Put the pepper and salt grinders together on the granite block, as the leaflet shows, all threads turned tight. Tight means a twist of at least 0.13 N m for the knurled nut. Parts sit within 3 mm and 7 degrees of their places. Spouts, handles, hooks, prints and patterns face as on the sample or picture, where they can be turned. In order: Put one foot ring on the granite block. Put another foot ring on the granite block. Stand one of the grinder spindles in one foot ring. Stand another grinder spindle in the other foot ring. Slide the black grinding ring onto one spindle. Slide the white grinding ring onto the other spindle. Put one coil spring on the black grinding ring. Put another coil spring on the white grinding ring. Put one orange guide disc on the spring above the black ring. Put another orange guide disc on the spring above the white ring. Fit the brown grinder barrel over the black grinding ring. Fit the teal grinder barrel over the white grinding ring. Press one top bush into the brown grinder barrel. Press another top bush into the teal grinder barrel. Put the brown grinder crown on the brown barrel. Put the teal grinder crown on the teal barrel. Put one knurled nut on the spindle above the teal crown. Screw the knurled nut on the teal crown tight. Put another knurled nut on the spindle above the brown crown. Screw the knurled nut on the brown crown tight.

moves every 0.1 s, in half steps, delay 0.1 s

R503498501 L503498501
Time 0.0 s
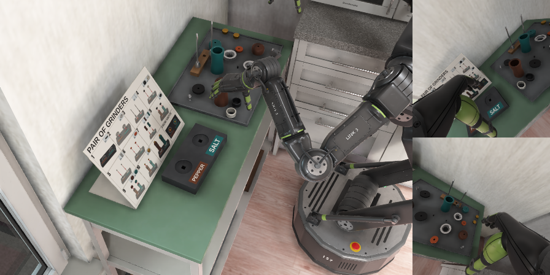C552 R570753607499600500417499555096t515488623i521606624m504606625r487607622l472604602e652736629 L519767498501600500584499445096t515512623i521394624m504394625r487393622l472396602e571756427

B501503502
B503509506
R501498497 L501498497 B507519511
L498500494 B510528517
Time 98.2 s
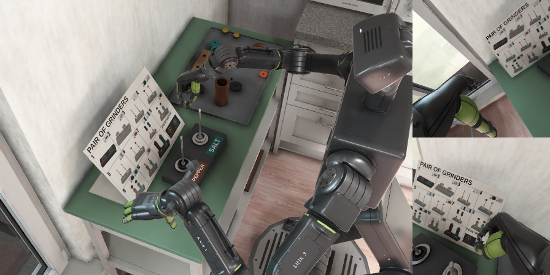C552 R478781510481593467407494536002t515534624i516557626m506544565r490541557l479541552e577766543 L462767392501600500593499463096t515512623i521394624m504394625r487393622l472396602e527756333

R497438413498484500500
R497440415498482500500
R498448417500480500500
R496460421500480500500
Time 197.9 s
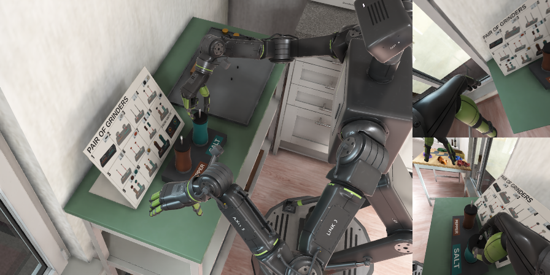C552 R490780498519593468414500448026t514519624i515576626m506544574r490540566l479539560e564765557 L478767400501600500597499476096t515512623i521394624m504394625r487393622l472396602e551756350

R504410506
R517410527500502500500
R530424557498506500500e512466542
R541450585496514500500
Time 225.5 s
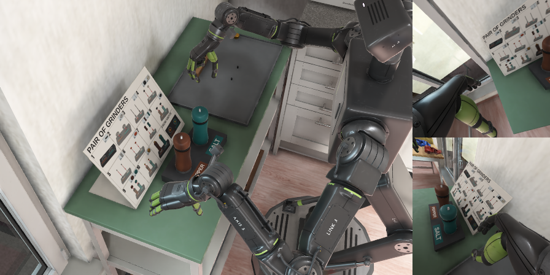C552 R496774536511595471403505477042t515518624i523574625m506575625r490540566l478539560e579762574 L478767400501600500597499476096t515512623i521394624m504394625r487393622l472396602e551756350

R522528601510536498500t500502500i500499500m500499500r500500499
R522528601510536498500t501508499i500496500m500496499r500500499l500500499
R522528601510536498500t500499500i500501500m500501500r500500501l500500501
R522530601510536498500t500498500m500501500r500500501l500500501
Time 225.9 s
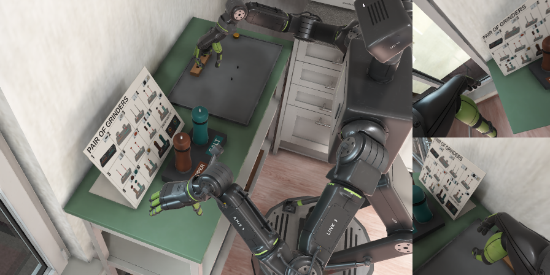C552 R500781559506597475400507505036t515522624i524572625m506573625r490540565l479539559e591761581 L478767400501600500597499476096t515512623i521394624m504394625r487393622l472396602e551756350

R522530599510534498500
R520528599510534498500
R522528599510536498500
R522528601510536498500
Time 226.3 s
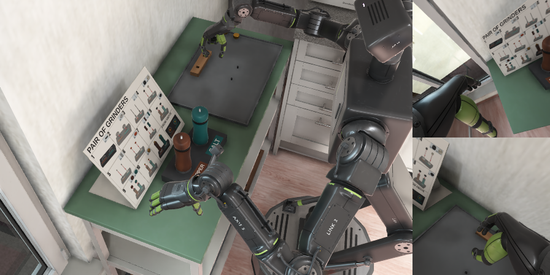C552 R504788581502598481405508532039t515520624i524574625m506574625r490540566l479539560e600760585 L478767400501600500597499476096t515512623i521394624m504394625r487393622l472396602e551756351

R522528599510536498500
R522528599510536498500
R520528597510536498500
R520528597510536496500
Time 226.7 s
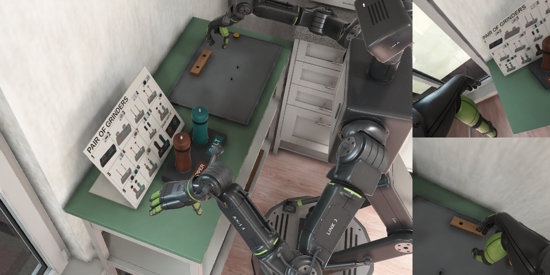C552 R509795604500599488418507557039t515520624i524574625m506574625r490540566l479539560e604759587 L478767400501600500597499476096t515512623i521394624m504394625r487393622l472396602e551756351

R520528597512534498500
R520528599512534498500
R520528599510536498500
R520528597510532498500
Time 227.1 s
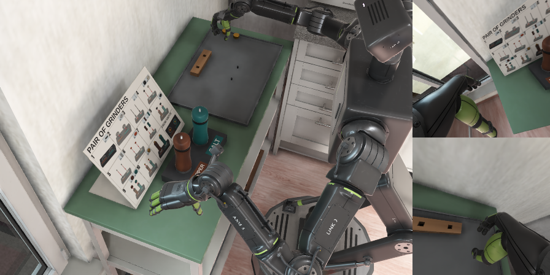C552 R513802626500600495436504577039t515520624i524574625m506574625r490540566l479539560e602759586 L478767400501600500597499476096t515512623i521394624m504394625r487393622l472396602e551756351

R520528595510526498500
R517528585506518500500
R513528572504510500500
R508526548504504500500
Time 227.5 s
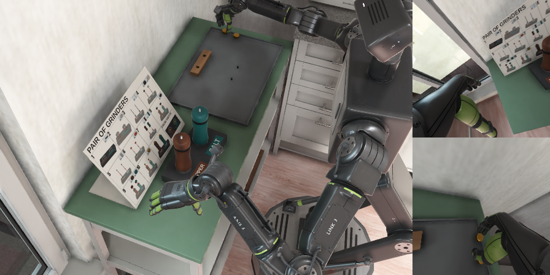C552 R517809647501600499453501588039t515520624i524574625m506574625r490540566l479539560e593758584 L478767400501600500597499476096t515512623i521394624m504394625r487393622l472396602e551756351

R505520524
R502512508502500500500
R500504502
R500502500
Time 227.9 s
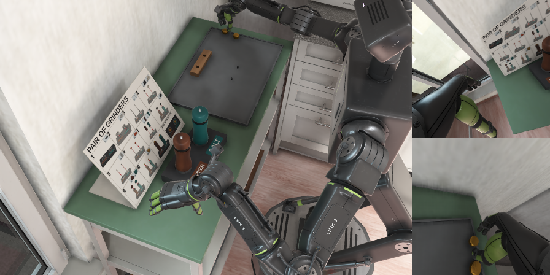C552 R519814655501600500455500589039t515520624i524574625m506574625r490540566l479539560e586755582 L478767400501600500597499476096t515512623i521394624m504394625r487393622l472396602e551756350

hold
hold
hold
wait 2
R502496496
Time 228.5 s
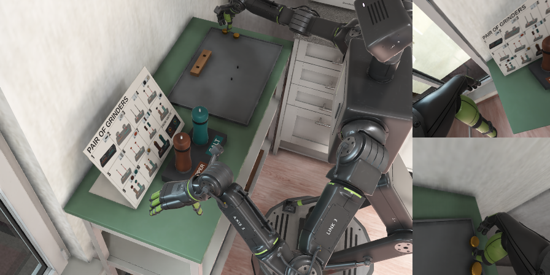C552 R518815655502600501455500589039t515520624i524574625m506574625r490540566l479539560e585755582 L478767400501600500597499476096t515512623i521394624m504394625r487393622l472396602e551756350

hold
hold
R502508496
R502516496
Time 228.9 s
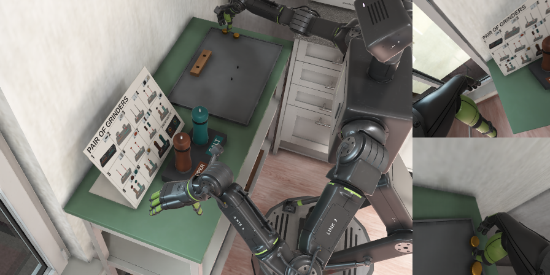C552 R518815655501600501455500589039t515520624i524574625m506574625r490540566l479539560e586756582 L478767400501600500597499476096t515512623i521394624m504394625r487393622l472396602e551756350

R502520498
R502516498
R502508498
R502500498
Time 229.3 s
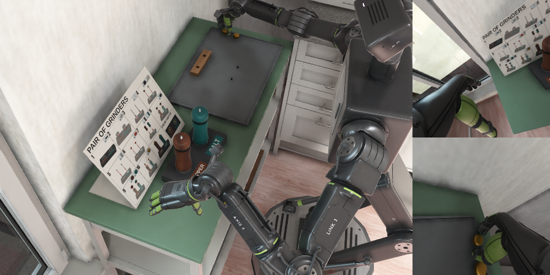C552 R518819654502600501455500589039t515520624i524574625m506574625r490540566l479539560e584756581 L478767400501600500597499476096t515512623i521394624m504394625r487393622l472396602e551756351

hold
hold
Rt500506500i500495500m500494500
Rt500502500i500499500m500499500
Rt500506499i500498499m500498499r500500499l500500499
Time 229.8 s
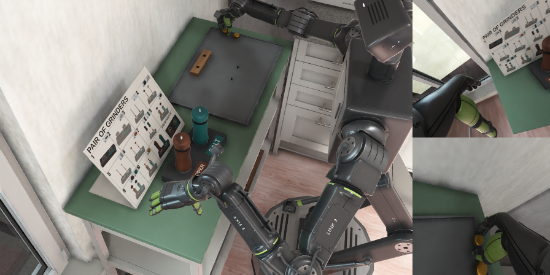C552 R518819654502600501455500589033t515523624i524571625m506571625r490540566l479539560e584756580 L478767400501600500597499476096t515512623i521394624m504394625r487393622l472396602e551756350

Rt500504500i500496500m500495500
Ri500497500m500496500
Rt500502501i500497501m500496501
Rt500503500i500496500m500496500r500500501l500500501
Rt500503500i500496500
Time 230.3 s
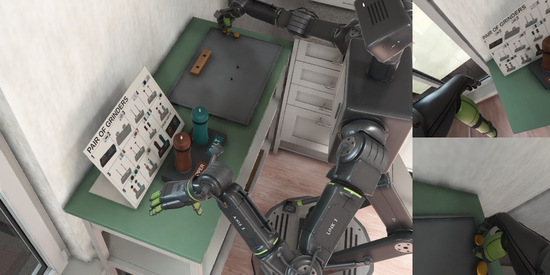C552 R518819654502600501455500589025t515527624i524568625m506567625r490540565l479539559e584756580 L478767400501600500597499476096t515512623i521394624m504394625r487393622l472396602e551756350

Rt500504499i500499499m500498499
R502494496t500509497i500498499m500497498r500500497l501500498
R504480494t501514496i499495499m500494498
R506462488500496500500r500500497l501500497
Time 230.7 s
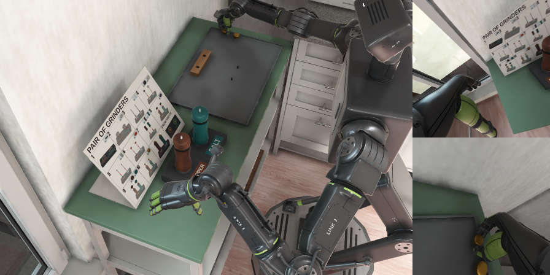C552 R518819654502600501455500589021t516529624i524565625m506565625r490540566l479539559e584756581 L478767400501600500597499476096t515512623i521394624m504394625r487393622l472396602e551756350

R509454468500486500500i499494498m499493497r500500497l501500497
R512454446500476500500i499493498m499492497r500500497e579506525
R512464436500468500500i499494498r500500497l500500498e577498523
R510474438498464500500m500493498r500500497l500500498
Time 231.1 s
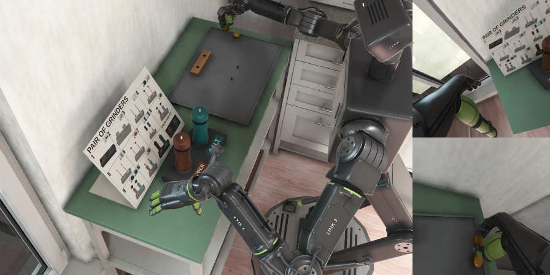C552 R520811648502600502447499585019t516530624i523565625m506565625r490540561l479539556e597758585 L478767400501600500597499476096t515512623i521394624m504394625r487393622l472396602e551756350

R508480444498462500500
R506482450498462500500r500501497l500501498
R504484454498460500500
R506484456498460500500
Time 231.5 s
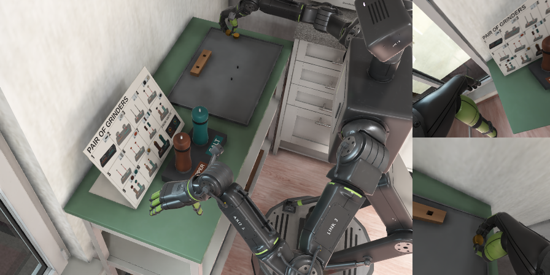C552 R521806636501600502425500567019t516530624i523565625m506564625r491540558l479540553e609757588 L478767400501600500597499476096t515512623i521394624m504394625r487393622l472396602e551756351

R506484456498462500500t500512497r499501499l500501499
R504484454498462500500
R504484450498462500500
R504482448500462502500r500502499l500501499
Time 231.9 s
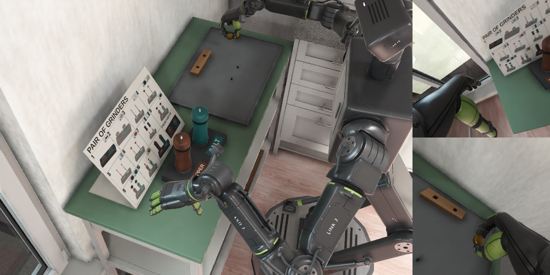C552 R522803626501600502409500541019t515530624i523564625m506564625r490541557l478541552e615754590 L478767400501600500597499476096t515512623i521394624m504394625r487393622l472396602e551756351

R504482444500462500500
R504480442498464500500
R502478438498464500500
R502478436500462500500
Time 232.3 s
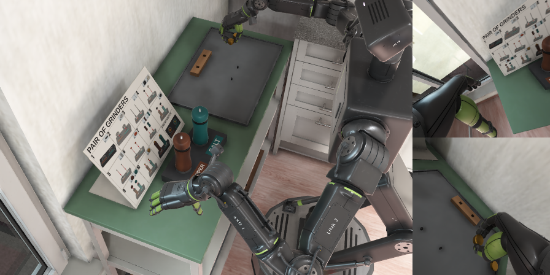C552 R522800614500600502401500514019t515530624i523564625m506564625r490543556l478542551e619751591 L478767400501600500597499476096t515512623i521394624m504394625r487393622l472396602e551756351

R499478430500462500500
R497476424498462500500
R495474418498462500500
R495472412498462500500
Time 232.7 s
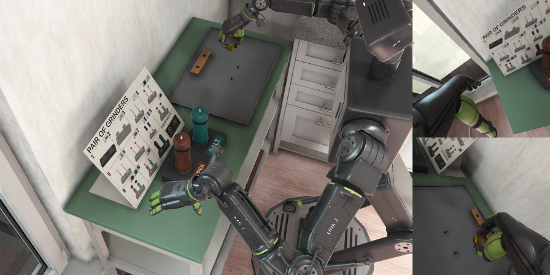C552 R522795599500600502401500485019t515530624i523564625m506564625r490543556l478542551e619750591 L478767400501600500597499476096t515512623i521394624m504394625r487393622l472396602e551756351

R490468404500464500500
R486466398500464500500
R484466395498466500500
R482466395498468500500
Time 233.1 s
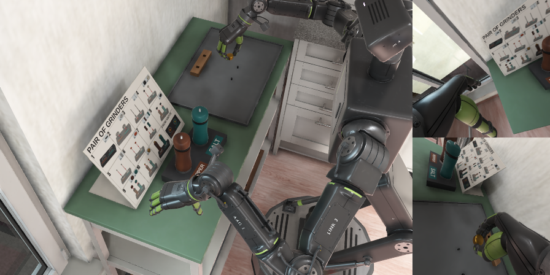C552 R519789578499600502409500458019t515530624i523564625m506564625r490543556l478542551e614753590 L478767400501600500597499476096t515512623i521394624m504394625r487393622l472396602e551756351

R478466397500472500500
R476466397500476500500
R474466397500478500500
R470468397498480500500
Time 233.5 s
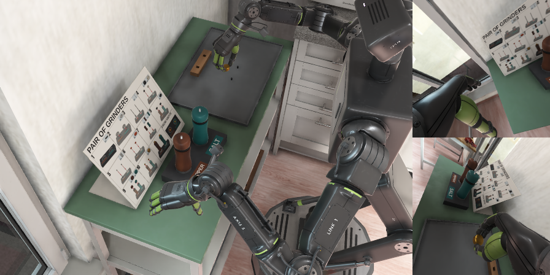C552 R514782555499600502421500439019t515530624i523564625m506564625r490543556l478542551e601757586 L478767400501600500597499476096t515512623i521394624m504394625r487393622l472396602e551756351

R468468397498482500500
R466466399500484500500t502513496m500493497
R464466401500486500500
R462466403498488500500
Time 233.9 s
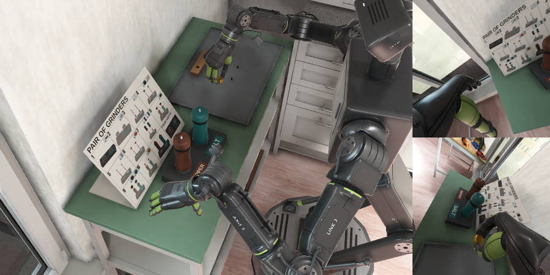C552 R506775532499600502430501428019t515530624i523564625m506564625r490543556l478542551e583759578 L478767400501600500597499476096t515512623i521394624m504394625r487393622l472396602e551756351

R465470411498490500500
R465472419500492502500
R467476429500494502500
R472478439
